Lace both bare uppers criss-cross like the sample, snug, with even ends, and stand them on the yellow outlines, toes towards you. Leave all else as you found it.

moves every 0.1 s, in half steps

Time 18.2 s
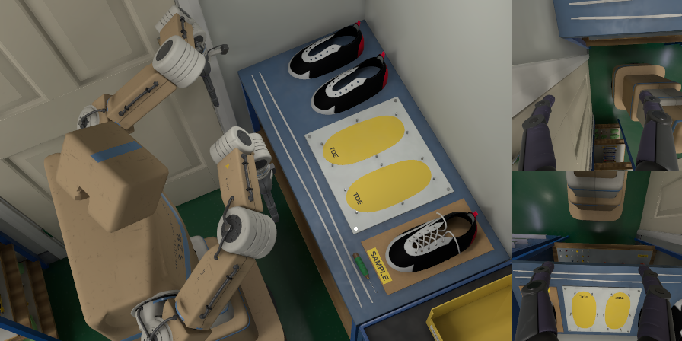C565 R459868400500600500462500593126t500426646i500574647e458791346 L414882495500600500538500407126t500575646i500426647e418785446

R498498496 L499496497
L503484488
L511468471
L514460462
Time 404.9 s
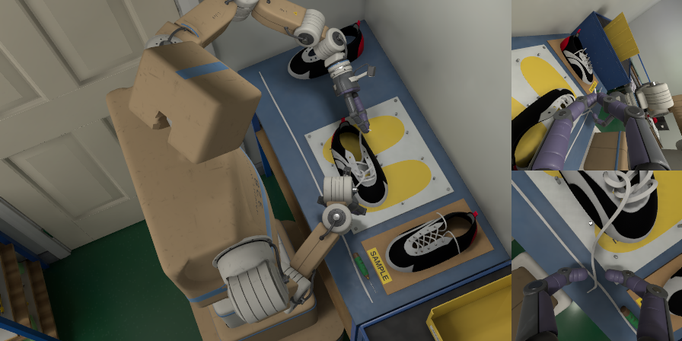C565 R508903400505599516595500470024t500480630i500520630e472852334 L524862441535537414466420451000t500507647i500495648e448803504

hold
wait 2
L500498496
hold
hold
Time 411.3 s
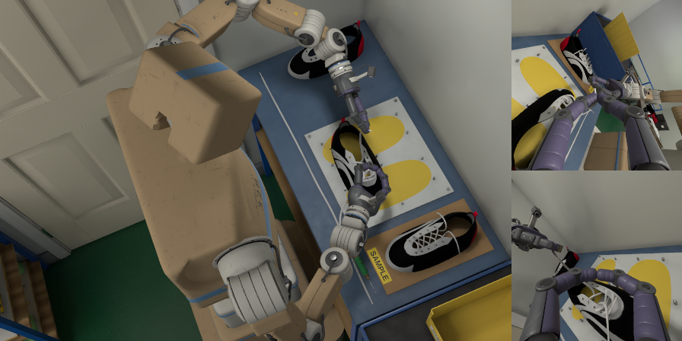C565 R532877419539518590571556458000t500493630i500507630e479853307 L524862441535537414466420451000t500507647i500495648e448803504

Re463508526
R498498499e453508535
Re453506539
Re455504543
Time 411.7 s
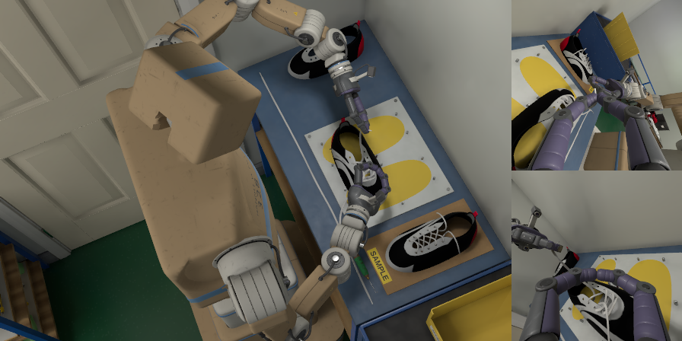C565 R532877420539518590571556458000t500493630i500507630e470854313 L524862441535537414466420451000t500507647i500495648e448803504

R496500495494500499500i500499499e457502539
R480504483466498494500t500497500i500502500e460500515
R462506470442496488500t500491500i500509501
R451512461427490486500t500488500i500512501
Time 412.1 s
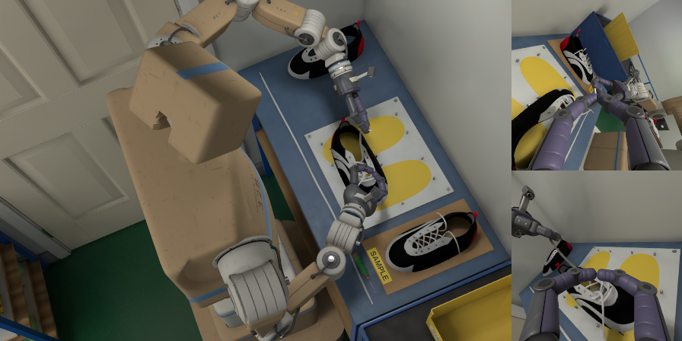C565 R528879417538536585574543448003t500490630i500509630e461854316 L524862441535537414466419451000t500507647i500495648e448803504

R453522462425482489500i500510501
R454532465424474494500t500496500i500505500
R455538466427470497500i500501500
R456546464430464499500
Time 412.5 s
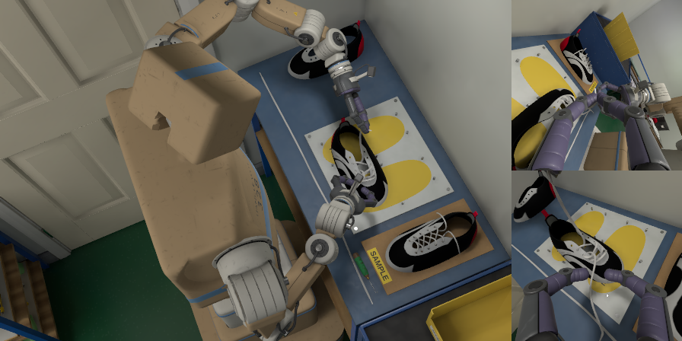C565 R518886409529573562584511448020t500481630i500518631e464855317 L524862441535537414466419451000t500507647i500495648e448803504

R458554465431458505500t500501500
R456568464433448510500i500499500
R454572467435444514500
R465552476453460511500t500501500i500499500
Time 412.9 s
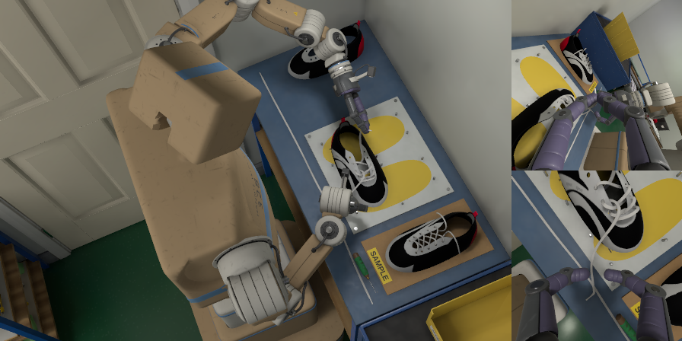C565 R508900401508596528598498478019t500482630i500517630e468853330 L524862441535537414466419451000t500507647i500495648e448803504

R499498497500500500500
hold
hold
hold
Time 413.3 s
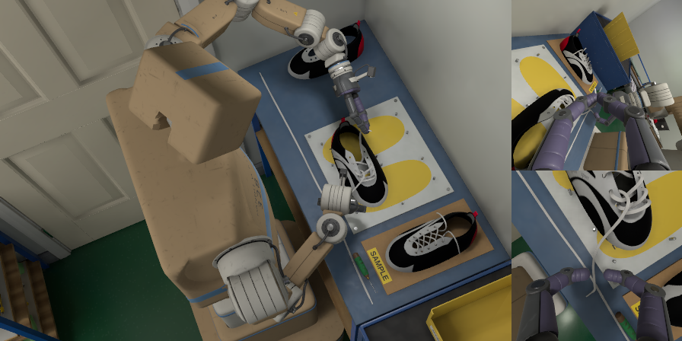C565 R508900401508596528598498478018t500483630i500517630e468853330 L524862441535537414466420451000t500507647i500495648e448803504

hold
hold
R498500496500504500500
R494512494496524500500
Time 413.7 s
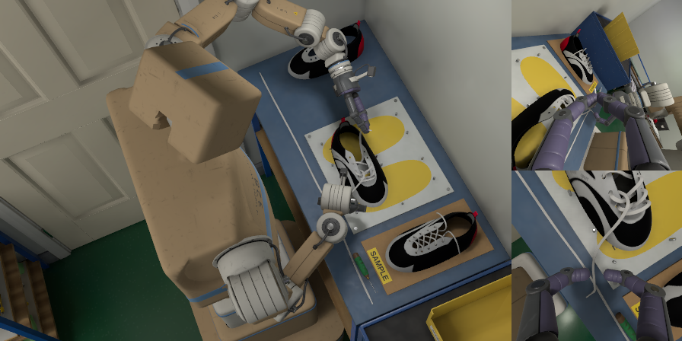C565 R508900401508596528597498477018t500483630i500517630e468853329 L524862441535537414466419451000t500507647i500495648e448803504

R492528490491546499500
R491544485488560497500
R490548482488558497500
R493544484492540498500
